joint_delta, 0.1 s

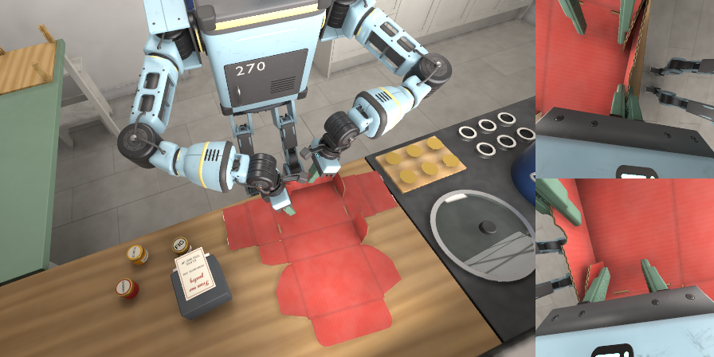R joints 87 28 -87 96 79 -68 -24, 465 -41 871, -1 33 -95, 100 1 0, 56. L joints 86 34 -87 112 74 -68 -15, 409 52 889, 1 -35 -94, -100 1 -1, 3. Torso joints 471. Base. Camera 866 -161 1629, -55 9 -83, 25 97 -6

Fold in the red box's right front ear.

R503516509491516496472501 L500498500498502500498498 B500500500
